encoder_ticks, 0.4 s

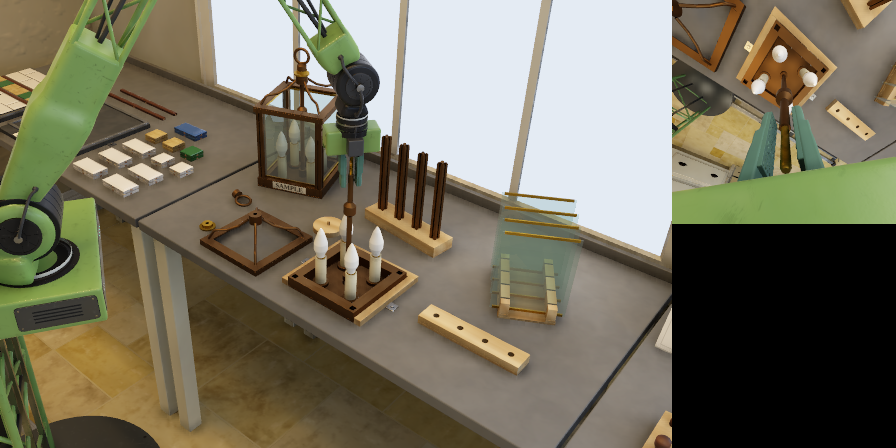R joints 3 28 120 0 32 -87, 707 -39 263, 1 0 -100, 99 -11 1, 21. Torso joints 678. Base. Camera 258 -1290 1029, 27 80 -54, 95 -31 2
2087,2362,3413,2050,2412,1058,21,678,0,0,2048

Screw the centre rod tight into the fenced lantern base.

2088,2363,3411,2054,2414,621,21,678,0,0,2048
